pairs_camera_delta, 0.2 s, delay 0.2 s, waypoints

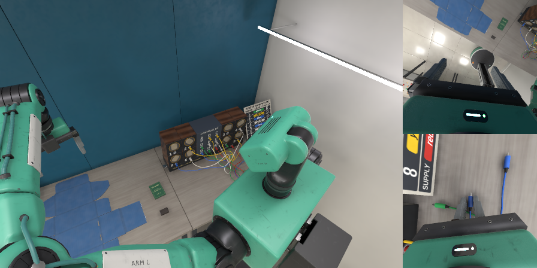R 411 144 1664, 34 40 85, 68 51 -52, 18. L -403 76 633, -1 71 70, 71 -49 50, 110. Base. Camera 1283, 1 -71 -70

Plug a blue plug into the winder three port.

R: position x=-1 y=+2 z=+0 grip=-18 | L: position x=+0 y=+0 z=+0 | base forward=+0 left=+0 turn_left=+0.0
